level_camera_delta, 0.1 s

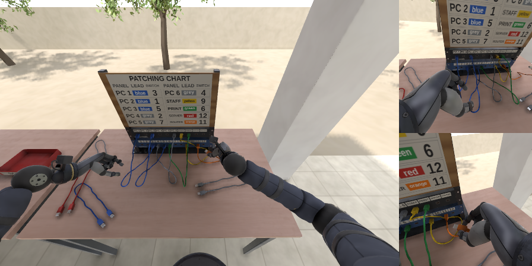R 57 507 420, -55 75 36, 55 1 84, 4, tips 16 33 124, 16 59 125, 7 45 63, -11 43 56, -22 42 51. L -335 477 311, 63 77 9, 14 0 -99, 17, tips 15 -24 124, 15 -70 125, 7 -43 74, -10 -40 66, -21 -39 60. Base. Head 0 42. Camera 1471, 0 67 74, 100 0 0

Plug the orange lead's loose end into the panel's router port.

R493496512500519499496t501512497i502489497m500500500r500500500l501500501 L500500500500500500499t500500500i500500500m500500500r500500500l500500499 B500500500
